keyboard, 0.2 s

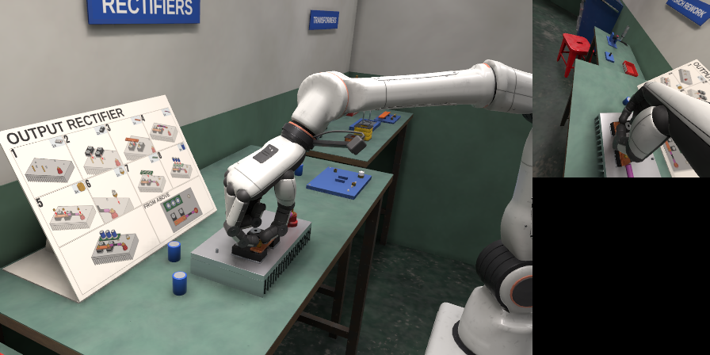R 10 402 710, 0 100 1, -87 0 -49, 0, tips 24 53 154, 26 79 156, 9 62 102, -14 57 91, -30 56 81. Base. Camera 476, 2 36 93, 100 -6 0

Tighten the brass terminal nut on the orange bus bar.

> w1 e9 index 0 0 1 middle 0 0 -4 ring 0 0 -3 little 0 1 -3
